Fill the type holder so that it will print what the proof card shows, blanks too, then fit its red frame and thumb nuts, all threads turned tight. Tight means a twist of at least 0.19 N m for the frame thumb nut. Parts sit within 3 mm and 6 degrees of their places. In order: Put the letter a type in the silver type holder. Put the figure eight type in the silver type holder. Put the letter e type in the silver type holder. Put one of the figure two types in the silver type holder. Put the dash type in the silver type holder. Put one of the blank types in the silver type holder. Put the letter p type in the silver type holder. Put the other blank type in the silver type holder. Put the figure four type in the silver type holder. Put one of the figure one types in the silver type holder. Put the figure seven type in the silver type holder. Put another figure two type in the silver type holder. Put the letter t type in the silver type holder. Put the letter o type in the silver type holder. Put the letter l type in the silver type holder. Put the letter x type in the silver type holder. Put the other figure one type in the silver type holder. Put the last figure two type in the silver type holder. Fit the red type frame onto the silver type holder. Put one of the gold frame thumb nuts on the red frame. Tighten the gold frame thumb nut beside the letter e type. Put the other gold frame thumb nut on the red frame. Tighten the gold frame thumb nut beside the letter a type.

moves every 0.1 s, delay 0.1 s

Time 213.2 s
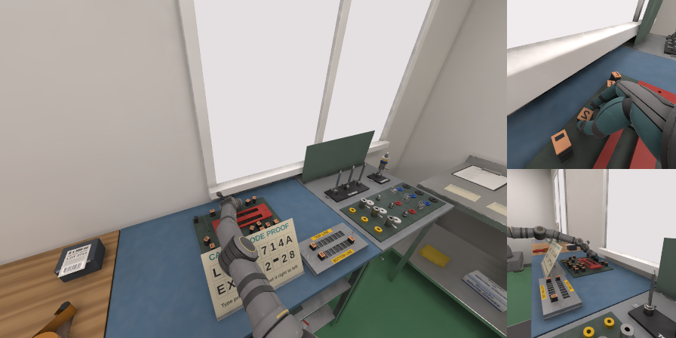C531 R471675444456578544577508563009t513523604i513553605m505536560e489617331 E474531

R500499500i503484495m500500497
R500494500
R500488500m500500497
R500476500
R503468500500499500500
R512466497498495500500i501484494m500500498
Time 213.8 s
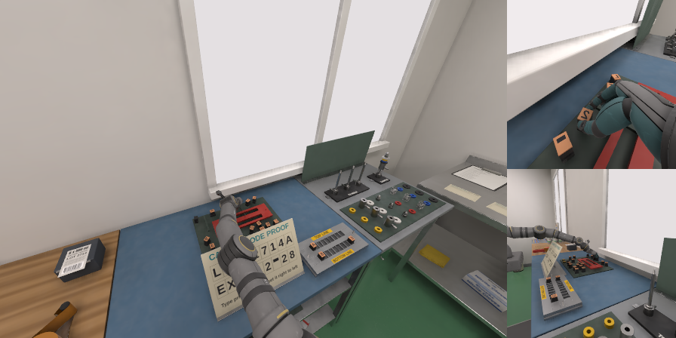C531 R471672444456578544577508563008t512524604i514553606m505536556e489615331 E474531

R524469494495489500500
R542478487492481501500
R556485480491473501500m500501498
R567490472491468500500
R572490467493464500500
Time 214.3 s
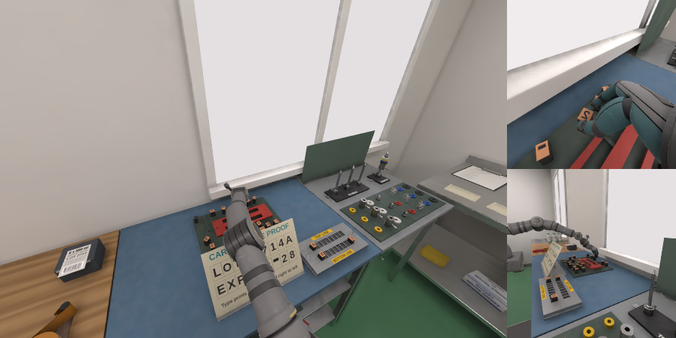C531 R482662441449580531567514573009t512524604i513553605m505537554e496597331 E474531

R574488462496464500500
R575487459499465501500
R575488455502467502500
R575490452504469503500
R575493450505471504500
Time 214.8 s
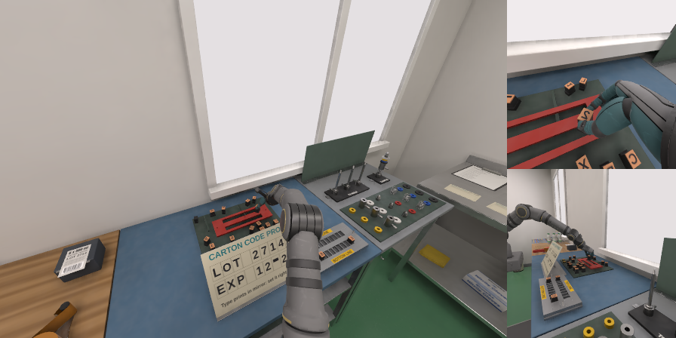C531 R509659426442582502529518594009t512524604i513553605m505537553e530582329 E474531

R574495448506473505500
R573499447506474506500
R573502445506475507500
R572505445506476508500
R572508444506476508500
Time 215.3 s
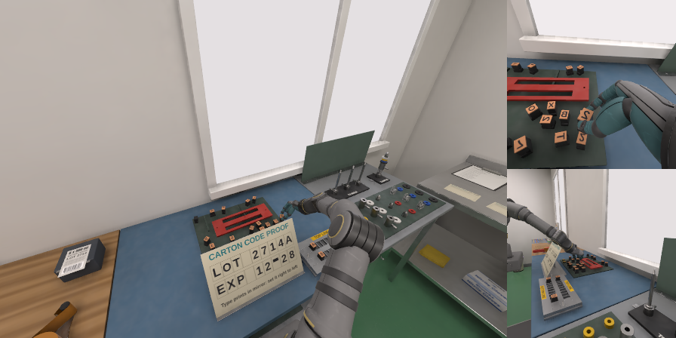C531 R536657406440579487493511599009t512524604i513553605m505537553e555582318 E474531

R571510444505476508500
R570512444504476508500
R566513446503478508500
R560514450503480507500
R548513460502484506500
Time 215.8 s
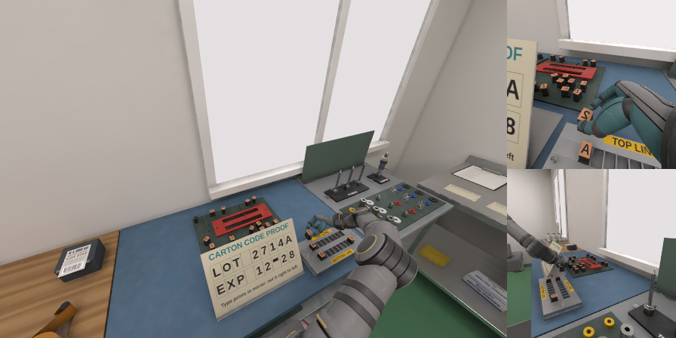C531 R562660385438574474462501593009t512524604i513553605m505537553e569593311 E474531

R534511470501488504500
R520507483500492503500
hold
R503501497
hold
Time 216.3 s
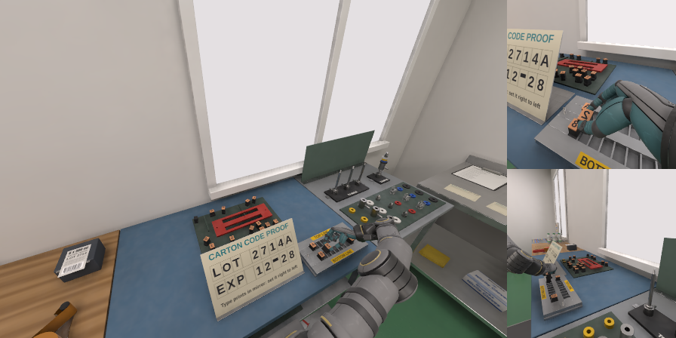C531 R575663373439571466448496585009t512524604i513553605m505537553e573605311 E474531

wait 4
R498500501
R497500501
hold
hold
hold
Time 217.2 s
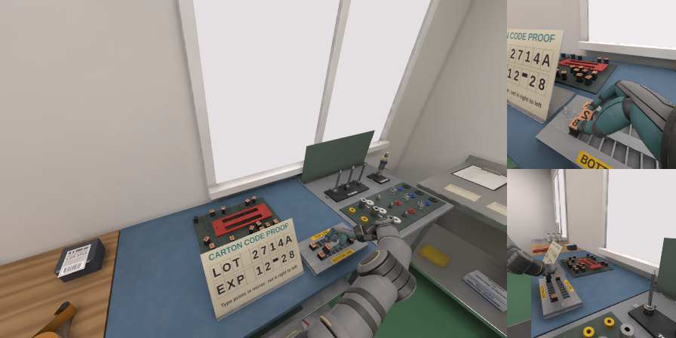C531 R575664373439571465448497585009t512524604i513553605m505537553e573605311 E474531

R499508500499504500500
R500517501498506500500
R500521500498507500500
R500520500
R500513499
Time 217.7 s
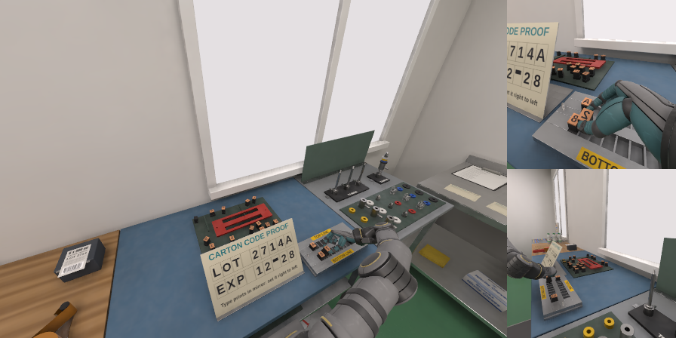C531 R575668373437570467452498588009t512524604i513553605m505537553e574606311 E474531

R501508498
R500504499497500498500
R499502501494499497500
R498502503492499497500
R498502505491499498500
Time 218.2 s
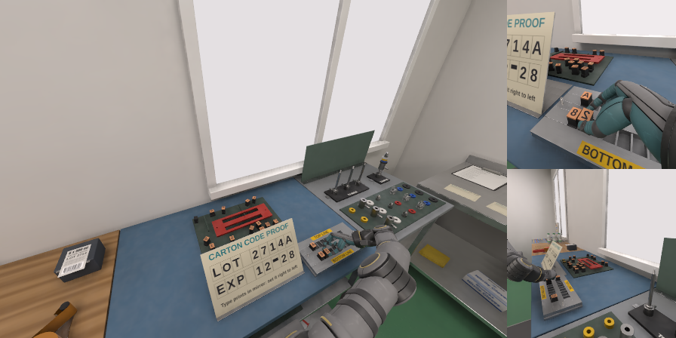C531 R575671373438570466453502588009t512524604i513553605m505537553e574607311 E474531

R500501504494500498500
R501501504497500497500t503516495i502485495
R500501502501500494500
R497502500504500491500
R495504498505500490500
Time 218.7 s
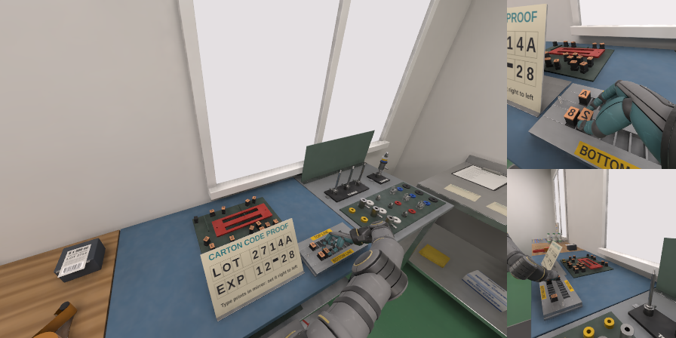C531 R575672374441571461453509588009t513524604i513553605m505537553e572609314 E474531

R495505497505500491500
R496504498503500494500
hold
R499501500
hold
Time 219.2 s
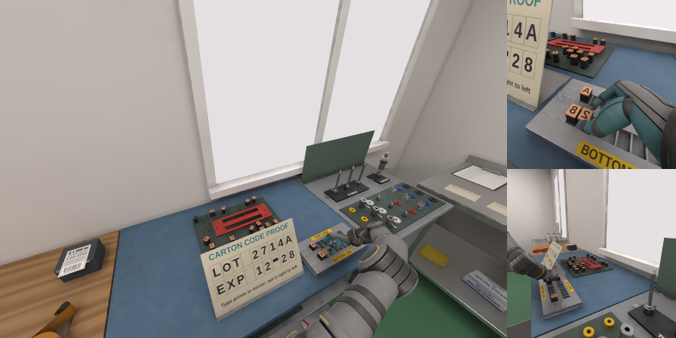C531 R574673373448578465454509588009t513524604i513553606m505537553e572601311 E474531

hold
R499500500t501508498i501492498
Rt499500500i500499500
R499499501t500499500i500501500
R499497501t500499500i500502500
R499488501t501499500i500502500
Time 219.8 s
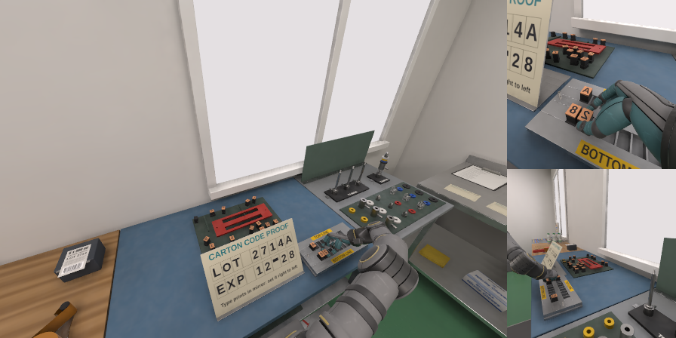C531 R575673373448578465454509588011t513522605i513554606m505537553e572600311 E474531

R498478501t501498500i500503500
R492472506500500499500t500496500i500505500m500499504
R484471513501501498500m500499506
R471474525502501497500t499498500i500502500m500499507e488479503
R459476535502502496500m500500505e484480507
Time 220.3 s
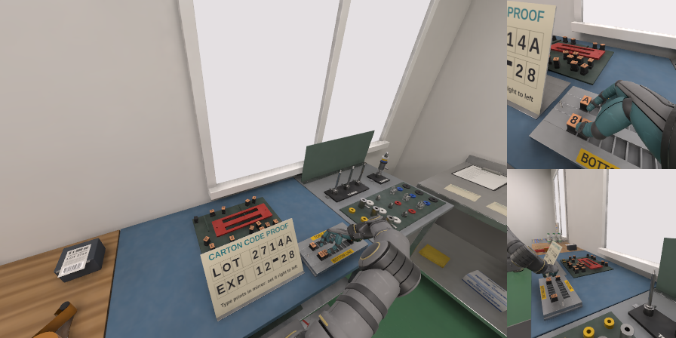C531 R573666374449578465454509588017t513519605i513559606m505536556e571596311 E474531

R448478544503503495500m500500502
R441479548503504494500m500500502
R436481550504504494500m500500502
R433484549505505495500
R430489547507506495500
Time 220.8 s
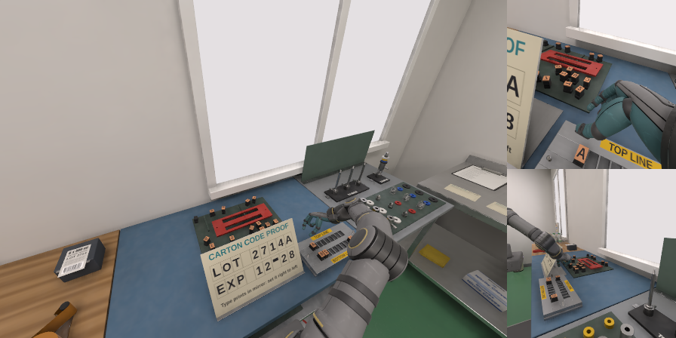C531 R555658390453583470458509590017t512518605i513560606m506536561e563588315 E474531

R428494544508507495500
R426500540508508495500
R425505538508508496500
R424510536508508496500
R424513535508509496500
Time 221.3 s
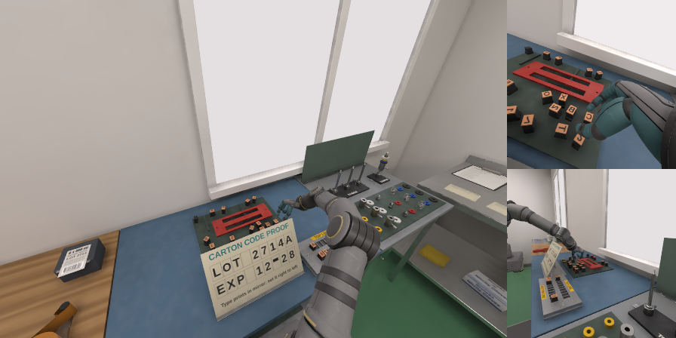C531 R528656407456588481466503594017t512518605i513560606m506536562e552584321 E474531

R424515533508509496500
R424516533508510496500
R425515534507510496500
R425514535507510496500
R424512535506510496500
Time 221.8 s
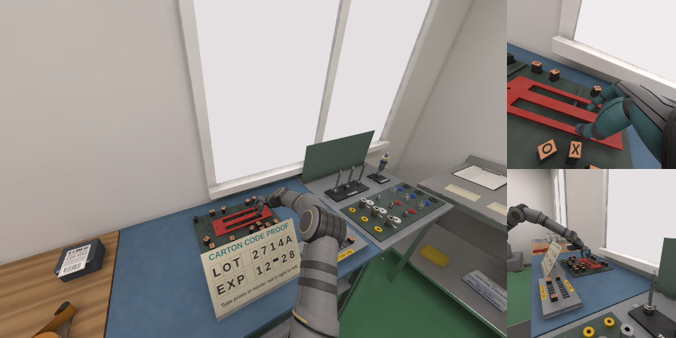C531 R500661421459591495477496597017t512518605i513560606m506536562e538586329 E474531

R425510535506511496500
R428508533507511496500
R434506530507511496500
R446504524507509497500
R459503517505507498500
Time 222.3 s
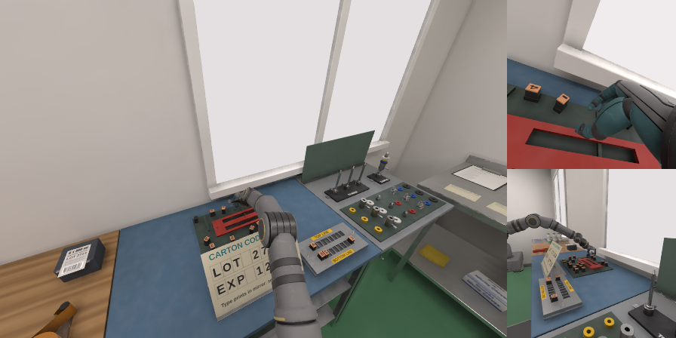C531 R473666435464593507491490599017t512518605i513560606m506536562e512596336 E474531

R475501510504504499500
hold
hold
hold
hold
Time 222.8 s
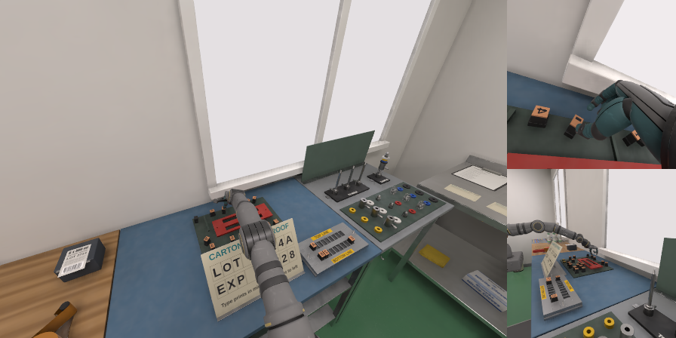C531 R462667439466593513496485599017t512518605i513560606m506536562e502605335 E474531

hold
hold
R501500499
R502500499
hold
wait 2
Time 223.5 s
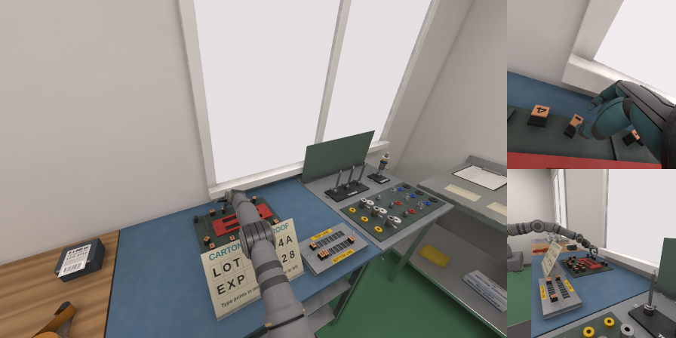C531 R462667439467593513496485599017t512518605i513560606m506536562e502604335 E474531

hold
R496507501
R493515502
R493521502
R495521502t500503500i500495500
R498516501t500506500i500493500
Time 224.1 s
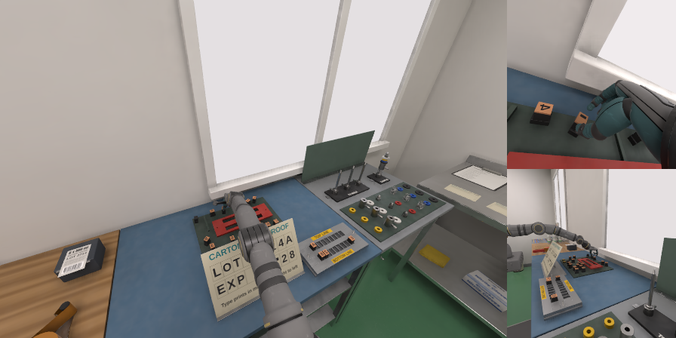C531 R461671440467593513496485599017t512518605i513560606m506536562e501608336 E474531

R499510500i500493500
R500505500t500505500
Rt500502500i500495499
Rt501508498i502489497m500500499
Rt501513496i503484494m500500497
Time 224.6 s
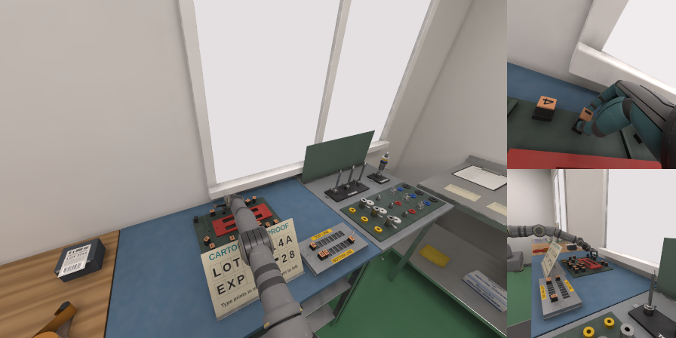C531 R460674440467593513496484599010t513523605i512554606m506536562e501612336 E474531

hold
Rt501512497i502487496m500500497
Rt501515495i502485494m500500497
R500495500t501516495
R500488500i502484494m500500497
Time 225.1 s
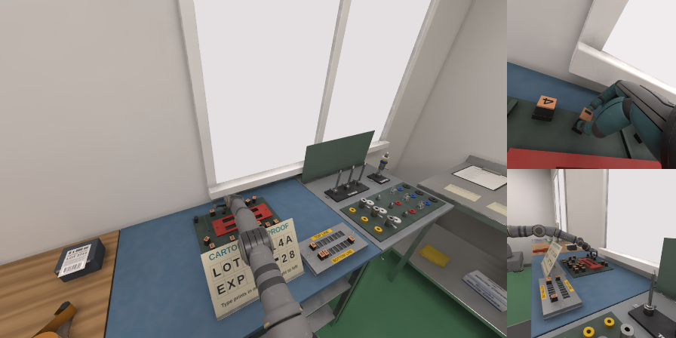C531 R460674440467593513496485599009t513523604i513552605m506536558e501612336 E474531

R500476500
R502467500
R511465497499498501500m500500498
R523469494497496502500
R540478487495493504500
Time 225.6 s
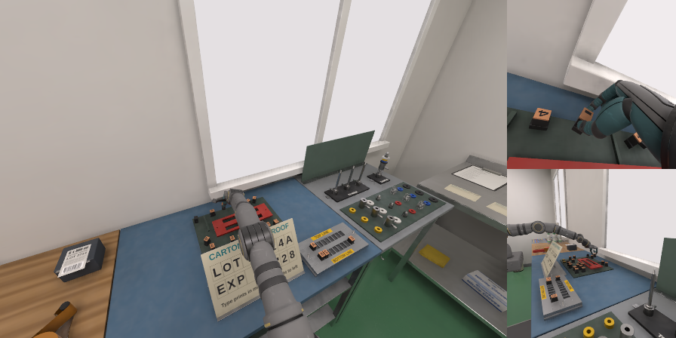C531 R462665440466593513496485599009t513523604i513552605m506536555e501606335 E474531

R555486480494491506500
R567490474495490507500m500501499
R574490469496490508500
R577489466497491507500
R579488465497492507500
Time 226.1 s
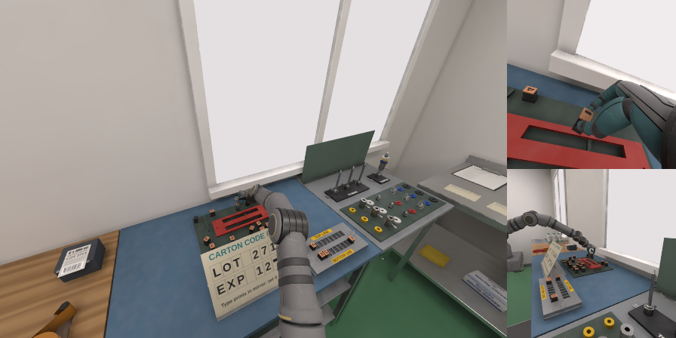C531 R483660431458591503486491599009t513523604i513552605m506537553e521592334 E474531

R579487465497492505500
R580487465496493504500
R580488465496493502500
R580490464495493502500
R580493463496493501500
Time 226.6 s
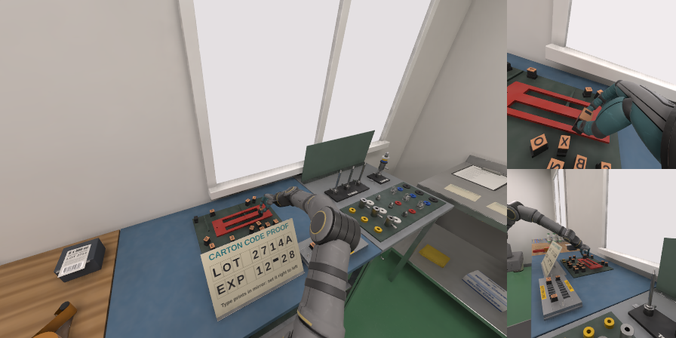C531 R513655417453588495477493597009t513523604i513552605m506537553e545584325 E474531

R580496462496493500500
R579500459497493499500
R577503458497493498500
R575508455498494498500
R573512454499494498500
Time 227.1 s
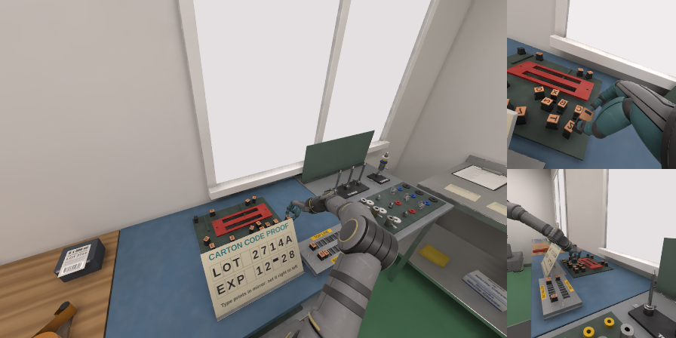C531 R542654402455588488468497595009t513523604i513552605m506537553e558582315 E474531

R571515452500495499500
R569516451501495499500
R565516453502496499500
R559515456502496499500
R546512465502497499500
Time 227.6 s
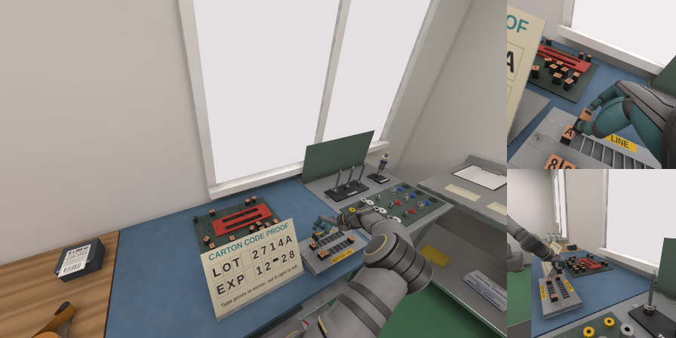C531 R569660384457589486463496593009t513523604i513552605m506537553e568585306 E474531

R533509474
R520506485
hold
hold
hold
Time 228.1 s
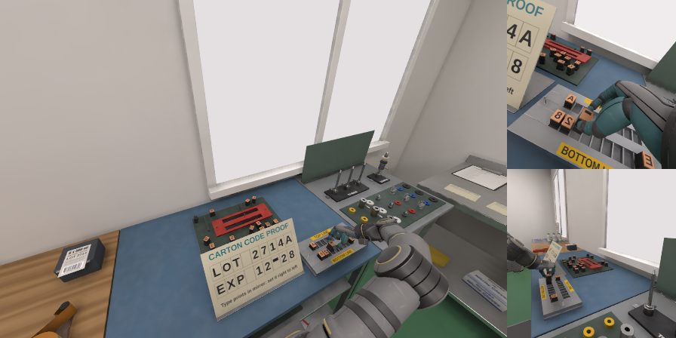C531 R580663375458590486461495592009t513523604i513552605m506537553e573588302 E474531

R499499501
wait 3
R498499501
hold
R497500501
R498500501
hold
hold
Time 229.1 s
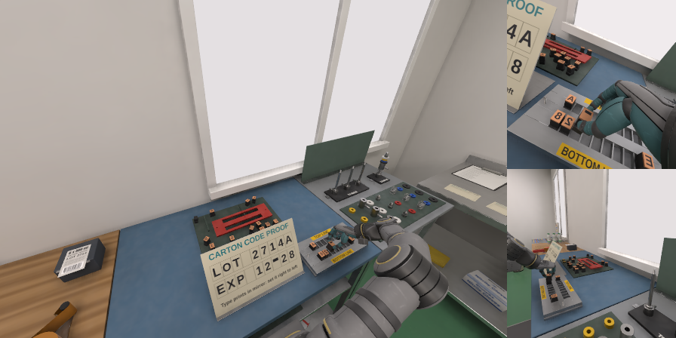C531 R580663376458590486460495592009t513523604i513552605m506537553e573588302 E474531

hold
R499508501497499499500
R499517502495498498500
R499521502
R499520502497498498500
R499513502
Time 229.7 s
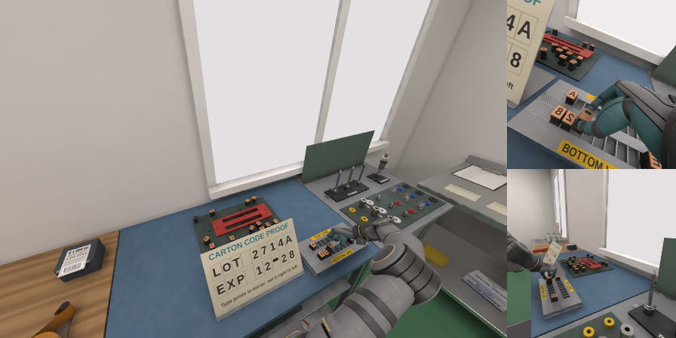C531 R580668376459590482459500591009t513523604i513552605m506537553e572590304 E474531

R498508503
R499504502503500501500
R500503500506501503500
R502502498508501505500i502485495
R503501497507501505500
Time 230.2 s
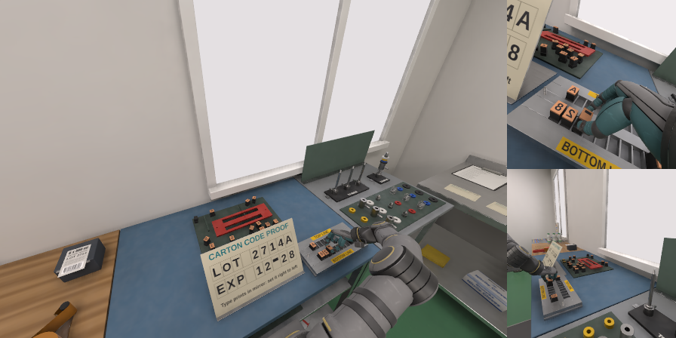C531 R580671376459590484459497591009t513523604i513552605m506537553e573593305 E474531

R503501498505500503500
R503500500504500500500
R500502499504500495500
R497503498505500491500
R495505497505500490500
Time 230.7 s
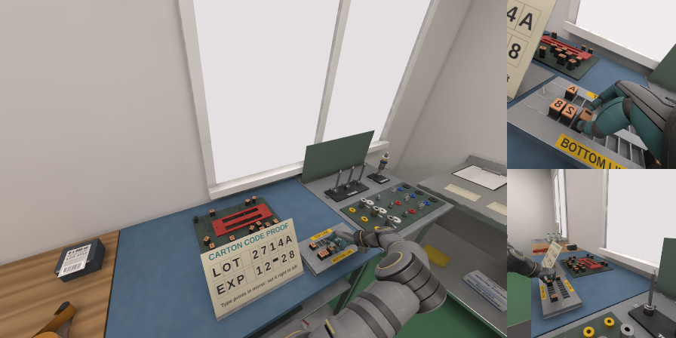C531 R580671376458590491459490591009t513523604i513552605m506537553e575594302 E474531

R495505498504500491500
R496504499
hold
hold
hold
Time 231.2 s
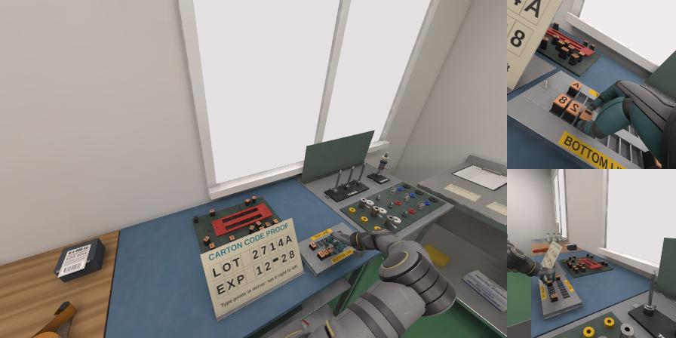C531 R579673375466594495458490590009t513523604i513552605m506537553e575590300 E474531

hold
Rt500508498i501492498
Rt501500500i500499500
R499499500t500499500i500501500
R499497500t500498500i500501500
R499488500t500498500i500502500
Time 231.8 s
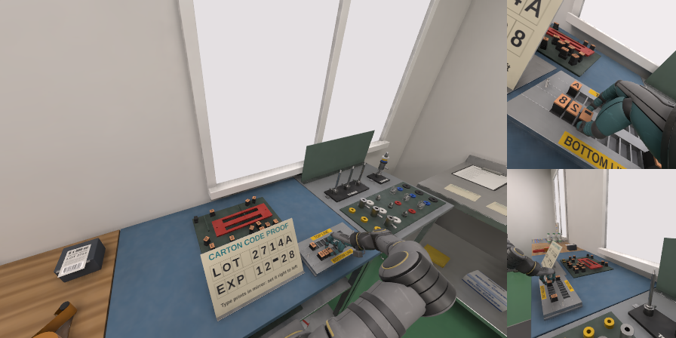C531 R579673375466594495458490590012t513521604i513554606m506537553e574590300 E474531

R498478502t500498500i500503500
R491472507t500497500i500504500
R482471514499500499500t500498500i500504500m500499503
R467475524497500499500t500499500m500500505
R454478534496499498500m500500506
